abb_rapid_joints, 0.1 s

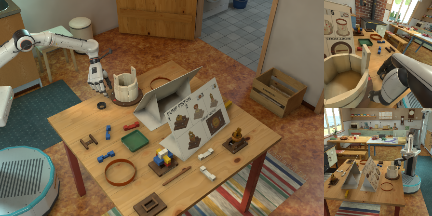R joints -24 58 62 -69 90 126, 774 128 71, 35 -9 -93, -25 -97 0, 42, tips 22 23 176, 21 110 178, 9 61 105, -14 57 94, -30 56 85. Torso joints 535. Base. Camera 876 -1583 1464, 10 73 -68, 99 -14 0
MoveAbsJ [-24.0,58.3,61.6,-69.0,90.5,125.5], vmax, fine, tool0;
g_MoveTo 41.8;
Set_thumb [21.8,22.7,176.5];
Set_index [21.2,110.0,178.2];
Set_middle [9.2,61.5,105.3];
Set_ring [-14.2,57.2,93.7];
Set_little [-30.1,55.6,85.0];
Set_torso [535.2];
Set_base [0.0,0.0,0.0];

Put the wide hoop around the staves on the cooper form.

MoveAbsJ [-24.1,57.7,61.9,-69.1,90.8,125.2], vmax, fine, tool0;
g_MoveTo 41.6;
Set_thumb [21.4,22.9,176.5];
Set_index [21.1,110.1,178.2];
Set_middle [9.2,62.1,104.7];
Set_ring [-14.3,57.3,93.5];
Set_little [-29.7,55.8,84.3];
Set_base [0.0,0.2,0.0];
